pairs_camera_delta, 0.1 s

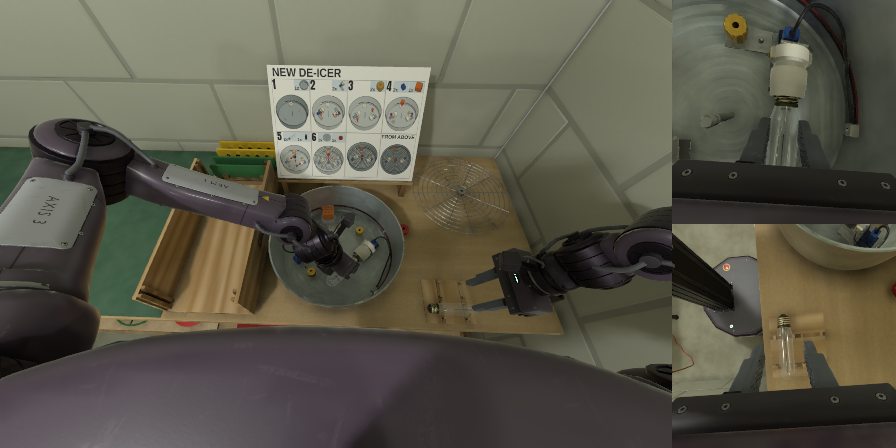R 298 150 530, -37 47 80, 3 -86 51, 43. L 34 111 682, 38 35 86, 68 52 -52, 31. Base. Camera 687, 0 -51 -86

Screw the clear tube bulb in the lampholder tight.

R: position x=+0 y=+0 z=+0 | L: position x=+1 y=+2 z=+1 rotation rx=+10.7 ry=-8.7 rz=+5.5 grip=-3 | base forward=+0 left=+0 turn_left=+0.0
